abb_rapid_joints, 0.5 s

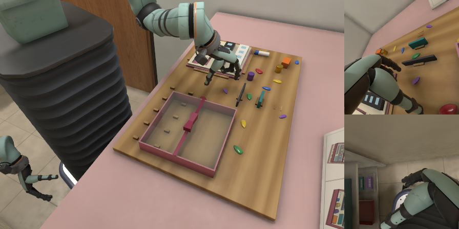R joints -28 13 -19 65 -143 2 -79, 136 -236 551, 67 57 -47, -5 -60 -80, 81, tips 13 -10 103, 18 89 104, 3 90 105. L joints 12 15 -13 110 27 -128 113, 425 281 857, 0 -1 -100, -56 -83 0, 54, tips 12 7 104, 12 -82 104, 6 -37 63. Torso joints 311. Base. Camera 661 -176 1255, -47 48 -74, 74 68 -2
T_ROB_R: MoveAbsJ [-28.0,12.6,-18.8,65.2,-143.4,1.5,-78.8], vmax, fine, tool0;
T_ROB_R: g_MoveTo 80.6;
T_ROB_R: Set_thumb [12.7,-10.5,103.3];
T_ROB_R: Set_index [17.8,89.1,104.2];
T_ROB_R: Set_middle [3.4,89.7,105.3];
T_ROB_L: MoveAbsJ [12.0,14.5,-13.4,110.3,26.7,-128.3,112.8], vmax, fine, tool0;
T_ROB_L: g_MoveTo 54.1;
T_ROB_L: Set_thumb [12.5,7.3,104.0];
T_ROB_L: Set_index [12.5,-82.3,104.2];
T_ROB_L: Set_middle [5.6,-36.5,62.7];
Set_torso [311.4];
Set_base [0.0,0.0,0.0];

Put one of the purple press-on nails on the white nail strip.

T_ROB_R: MoveAbsJ [-27.9,12.6,-18.9,65.1,-143.3,1.4,-78.8], vmax, fine, tool0;
T_ROB_R: Set_thumb [12.6,-10.3,103.3];
T_ROB_R: Set_index [17.8,89.0,104.3];
T_ROB_R: Set_middle [3.4,89.6,105.3];
T_ROB_L: MoveAbsJ [9.4,36.4,-20.3,115.8,37.7,-98.2,86.9], vmax, fine, tool0;
T_ROB_L: g_MoveTo 21.5;
T_ROB_L: Set_thumb [13.7,-15.2,90.4];
T_ROB_L: Set_index [14.2,-58.5,91.3];
T_ROB_L: Set_middle [5.5,-36.5,62.7];
Set_base [0.0,-0.1,0.0];
